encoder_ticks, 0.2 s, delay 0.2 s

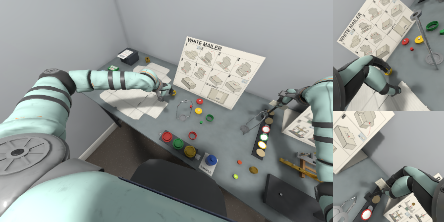R joints 33 41 -2 101 62 -111 67, 550 -362 163, -1 0 -100, 96 -29 -1, 0, tips 13 32 104, 16 43 105, 3 43 105. L joints 63 61 -70 110 63 -59 64, 507 156 102, 0 0 -100, -89 45 0, 53, tips 13 -6 104, 17 -72 105, 3 -72 105. Torso joints 262. Base. Head 17 52. Camera 119 22 595, 51 18 -84, 29 -96 -3
2421,2510,2022,3199,2753,785,2815,0,13,32,104,16,43,105,3,43,105,2764,2738,1246,3298,2762,1375,2777,53,13,-6,104,17,-72,105,3,-72,105,262,0,0,2048,2243,2635

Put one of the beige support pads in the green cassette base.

2490,2435,1937,3117,2653,831,2836,0,14,45,100,16,34,101,3,39,103,2764,2739,1247,3300,2761,1375,2778,53,13,-6,104,17,-72,105,3,-73,105,262,0,0,2048,2243,2635
